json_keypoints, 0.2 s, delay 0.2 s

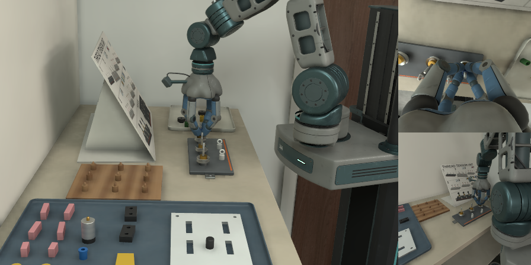R 377 -119 53, 0 0 -100, -81 -59 0, 9, tips 0 -13 158, 14 0 158, 0 15 158, -14 0 158. Base. Camera 873 1170 504, -34 -89 -32, -94 34 4
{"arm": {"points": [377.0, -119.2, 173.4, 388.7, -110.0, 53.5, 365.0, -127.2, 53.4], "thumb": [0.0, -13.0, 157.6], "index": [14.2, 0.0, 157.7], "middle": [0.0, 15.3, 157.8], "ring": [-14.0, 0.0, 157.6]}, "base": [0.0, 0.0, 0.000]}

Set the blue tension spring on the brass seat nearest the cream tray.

{"arm": {"points": [376.9, -118.9, 175.8, 389.2, -109.4, 55.8, 364.4, -127.4, 55.8], "thumb": [0.0, -15.1, 157.7], "index": [16.3, 0.0, 157.7], "middle": [0.0, 17.4, 157.9], "ring": [-16.1, 0.0, 157.7]}, "base": [0.1, 0.0, 0.000]}
